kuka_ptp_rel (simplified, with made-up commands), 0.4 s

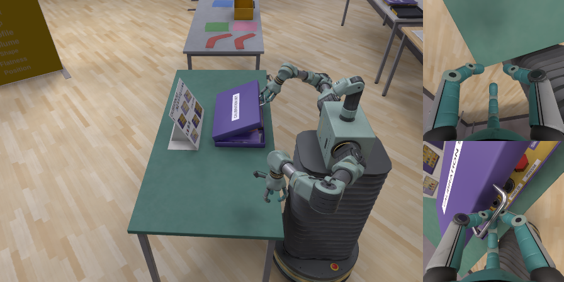R joints 140 108 -117 127 -134 108 -14, 353 -506 191, 48 0 -88, -88 1 -48, 0, tips 0 -9 145, 5 2 146, -6 2 145. L joints 129 56 -125 133 -103 89 -38, 358 265 181, 0 0 -100, 17 -99 0, 40, tips 0 28 147, 24 -14 146, -24 -14 147. Torso joints 333. Base. Camera 536 1224 1354, 7 -75 -66, -100 -6 -4

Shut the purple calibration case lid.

R: PTP_REL {A1 -0.56, A2 1.79, A3 -0.34, A4 0.85, A5 -0.41, A6 -1.74, A7 0.17}
R: GRIP(8.6)
L: PTP_REL {A1 -0.04, A2 -0.07, A3 0.02, A4 -0.06, A5 0.02, A6 -0.01, A7 0.00}
L: GRIP(39.9)
